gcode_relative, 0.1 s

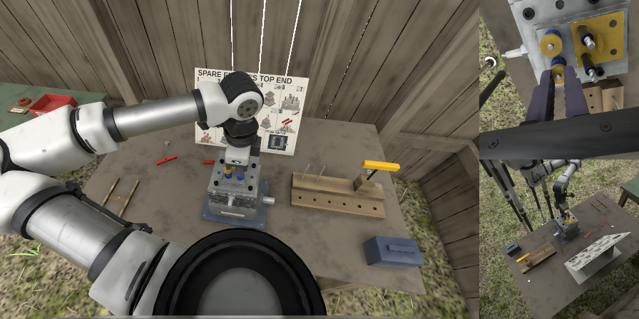R 542 -2 244, 0 0 -100, 99 -15 0, 12. Base. Head 0 54. Camera 241 0 695, 59 0 -81, 0 -100 0

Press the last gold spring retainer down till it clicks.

G91 G1 X0.0 Y0.0 Z4.0 A0.0 B0.0 C0.0 S27.3
